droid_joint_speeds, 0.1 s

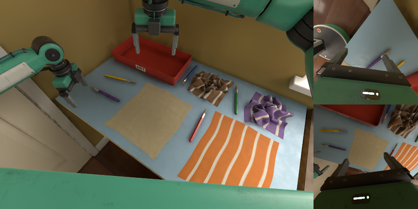R joints 101 11 -86 85 -80 97 -105, 576 43 263, 0 0 -100, 0 -100 0, 110. L joints 53 64 -55 111 81 -94 -47, 518 363 75, -2 -8 -100, 100 2 -3, 110. Torso joints 551. Base. Head 4 54. Camera 128 7 572, 58 4 -81, 7 -100 0

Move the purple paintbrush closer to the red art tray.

[0.00, -0.01, 0.00, -0.01, 0.00, 0.00, 0.00, 0.00, 0.18, -0.46, -0.15, -0.18, -0.24, -0.18, -0.56, 0.00, 0.000, 0.000, 0.000, 0.00, 0.00, 0.00]
